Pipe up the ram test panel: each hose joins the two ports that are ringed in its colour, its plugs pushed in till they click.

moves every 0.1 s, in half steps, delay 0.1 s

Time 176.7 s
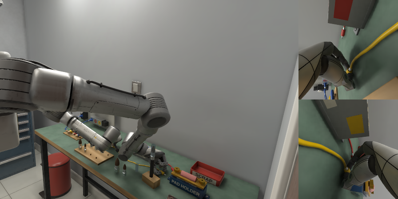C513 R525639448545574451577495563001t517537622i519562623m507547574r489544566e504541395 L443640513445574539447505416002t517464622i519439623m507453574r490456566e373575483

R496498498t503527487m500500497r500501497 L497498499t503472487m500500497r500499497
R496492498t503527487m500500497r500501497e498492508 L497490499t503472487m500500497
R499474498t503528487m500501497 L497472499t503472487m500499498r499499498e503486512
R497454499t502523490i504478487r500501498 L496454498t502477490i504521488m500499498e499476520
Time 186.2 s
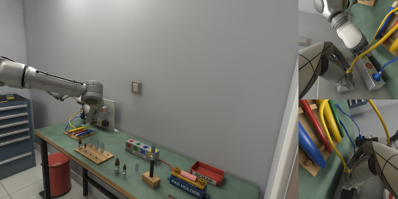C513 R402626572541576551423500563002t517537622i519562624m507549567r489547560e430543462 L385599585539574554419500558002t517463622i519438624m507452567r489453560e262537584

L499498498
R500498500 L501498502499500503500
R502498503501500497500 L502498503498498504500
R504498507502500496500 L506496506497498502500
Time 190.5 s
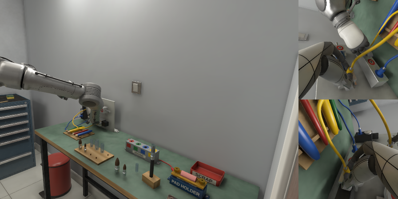C513 R406626578543574552423500564003t517536622i520561623m507549567r489547560e427546465 L389599590537576553418500557003t517463622i519438623m507451566r489453559e267533584

Rt504533483 Lt501485494
Rt504533483 Lt501483493i503516491m500500501
Rt504533483 Lt502480491i504519489r500500501
Rt504533483 Lt502477490i504521487
Rt504533483 Lt503474488i501524484
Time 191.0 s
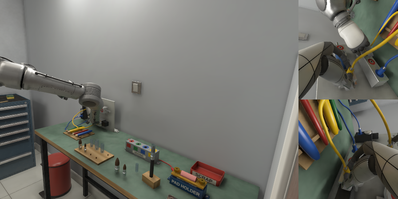C513 R406626578543574552423500564003t517536622i520561623m507549567r489547560e427546465 L389599591537576553418500557002t517463622i522439623m507451567r489453560e267533584

R509498511t504533483 L501502502t503471486i504526482
R506498506t504533483 Lt504468483i506529479
R503498501t504533483 L498500501t504468483
R498498497t504533483 Lt504468483
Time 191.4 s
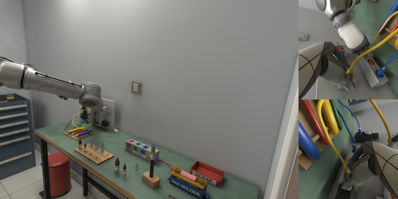C513 R406626578543574552423500564003t517536622i519561623m507549567r489547560e427546465 L389599590537576553418500557002t517463622i520439623m507451567r489453560e267533584

R497498495t502518493i503484491 L497500499t502483493i503516491
R497498495t500500499i500499500 Lt500501500i500501500
Rt500499500i500501500 Li501500500
Rt500499500 Lt500501500i501499500
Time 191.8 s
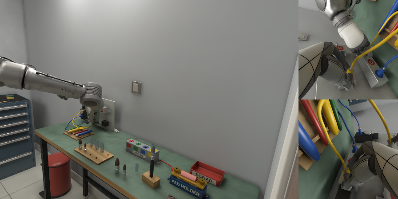C513 R406626577543574552423500564004t517535622i519561623m507549567r489547560e428546464 L389599590537576553418500557004t517465622i519438623m507451567r489453560e267533584

Rt500499500i500501500 L498498501i500499500
Lt500501500i500499500
Rt499496499i500504499 Lt499505500i499495500m500500501
Ri500504499 Li499493500m500501506r500502505
Rt500498500 Lt500502500m500502508r500503507
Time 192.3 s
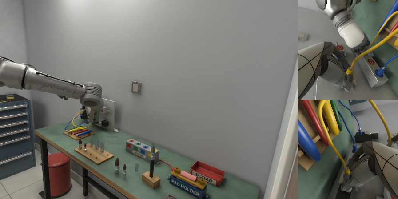C513 R406626577543574552423500564009t517532622i519565623m507549567r489547560e428546464 L389599591537576553418500557009t517468622i519434623m507451568r489454560e267533584

Ri499503501m500499505r500498505 Li499498500m500502508r500502508
Rt500501501m500499506r500497507 Lt500499500m500500506r500501506
Rt500501500m500500506r500497507 Lm500500505
Ri500501500m500500506r500499506 Lr500500502
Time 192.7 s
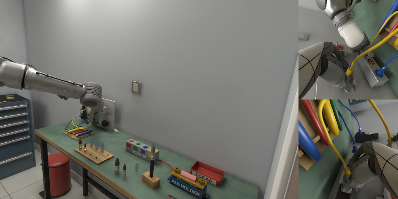C513 R406626577543574552423500564011t516531622i518569623m507548572r489544566e428546464 L389599591537576553418500557011t516469622i518430623m507453578r489456570e267533584

R496496498m500499506 L498498497
R494490494r500500503 L495490496
R493480490m500500502 L490480492
R490464485t500498500i500502500m500500502 L477472494t500502500i500498500
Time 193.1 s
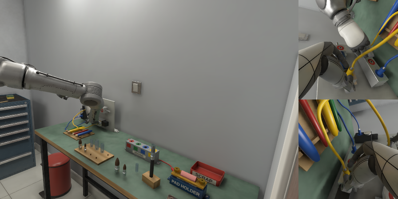C513 R405625577543574552423500564010t517532622i518570623m507547579r489544571e428545464 L388598590537576553418500557011t516469622i518430623m507453580r489456571e266532584

R485446481 L458468502
R483430478 L444464506
R479420476 L435464507
R477412472 L436466501
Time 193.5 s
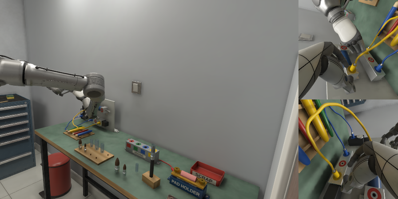C513 R402613573543573552423500564013t516530622i518571623m507547580r489543571e431533463 L379591591537576553418500557014t516470622i518428623m507453580r489456571e258527585

R476408468 L444468492500500500500
R476406463 L450468483
R477410462498502501500e499402491 L453470480500498500500
R487426458498512501500 L458476480503490501500
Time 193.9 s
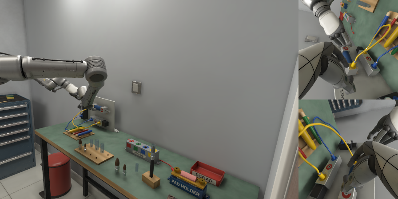C513 R397594566543573552423500564013t516530622i518572623m507547580r489543571e434514460 L367584589537576554418500557014t516470622i518428623m507453580r489456571e246521585

R501452454500522500500 L465486480504478499500e479516497
R513472451500530500500 L472492480504468499500
R521482448498536501500 L478496478504464499500
R522486447497538499500 L481494479507464500500
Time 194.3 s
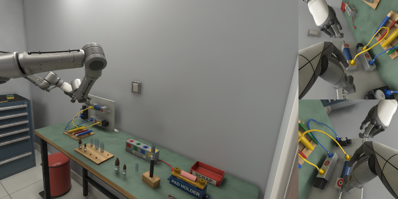C513 R398584556551574544435499576013t516530622i518572623m507547580r489543571e434500457 L359581586527574561409499541014t516471622i518428623m507453580r489456571e240523585

R521488445499538498500 L480496480509464499500
R522488447499538498500 L478496478509462499500
R521488448500540500500e497486502 L478496478507462500500
R521488448500540500500e497486502 L481496479507462500500
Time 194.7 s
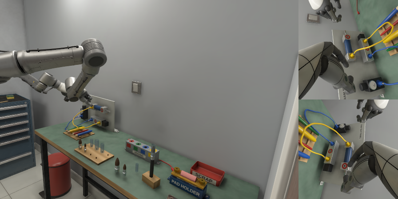C513 R404582544561574528459500591013t516530622i518572623m507547580r489543571e434495454 L354580582510571570401499515014t516471622i518428623m507453580r489456571e243530585

R522490450499538498500e498490501 L481498482507462500500
R521492455499532498500e497492502 L482500483507468500500
R514490467499526498500e498492504 L486498486506476501500
R507494478499516498500e498498504 L491498489503484501500
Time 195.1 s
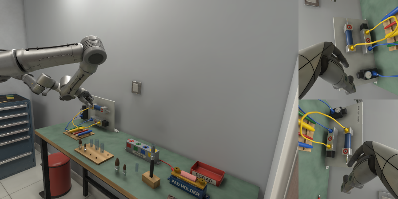C513 R409580533566574511483500599013t516530622i518572623m507547580r489543571e434492453 L350580579493568573400499490014t516471622i518428623m507453580r489456571e252536584

hold
R499498496500502500500
R499498498
hold
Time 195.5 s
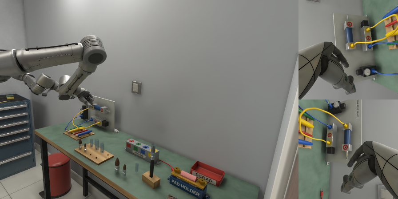C513 R409579531566574508488500599013t516530622i518572623m507547580r489543571e434492453 L349580578489567573401499485014t516471622i518428623m507453580r489456571e255537584

hold
hold
L498498497
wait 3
B500498500
B500492500
B501483500
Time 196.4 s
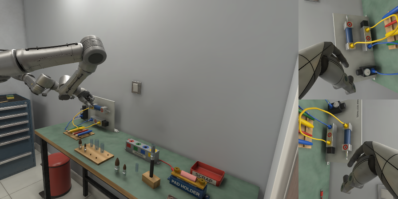C513 R409580531566574508488500599013t516530622i518572623m507547580r489543571e434492452 L349580578489567573401499485014t516471622i518428623m507453580r489456571e255537584

B502474500
B502466500
B502458500
B502451500
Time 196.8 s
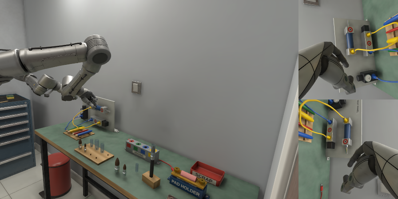C513 R418580526567574507489500599013t516530622i518572623m507547580r489543571e443492446 L357580572489567573401499486014t516471622i518428623m507453580r489456571e264537578

L499496496 B503445500
B503440500
B504435500
B504432500
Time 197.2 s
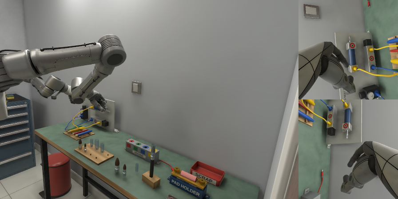C513 R437579512567574508488500599013t516530622i518572623m507547580r489543571e462492434 L376579559489567573401499486014t516471622i518428623m507453580r489456571e283537565

B504430500
B503429500
B503430500
B503431500
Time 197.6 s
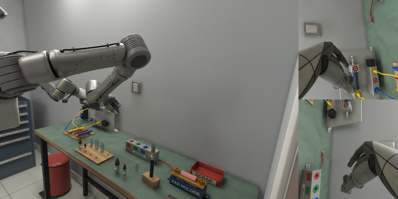C513 R462580495566574508488500599013t516530622i518572623m507547580r489543571e486492417 L401580542489567573401499485014t516471622i518428623m507453580r489456571e308537548

B504434500
B504438501
B503443500
B502448500
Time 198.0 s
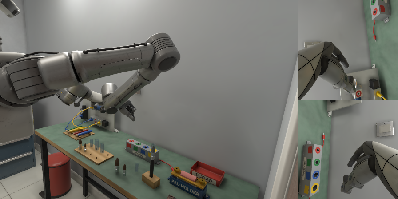C513 R486580479566574508488500599013t516530622i518572623m507547580r489543571e510492401 L425579525489567573401499485014t516471622i518428623m507453580r489456571e331537532

L494498499502500499500 B502455500
B502462500
L494500502 B502470500
B501479500
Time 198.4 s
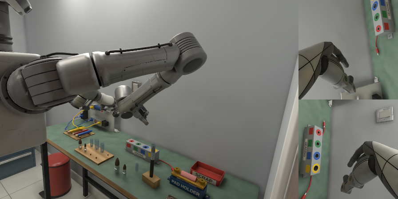C513 R502580467566574508488500599013t516530622i518572623m507547580r489543571e526492389 L442579514489567574401499485014t516471622i518428623m507453580r489456571e348537520

B501488500
hold
hold
hold
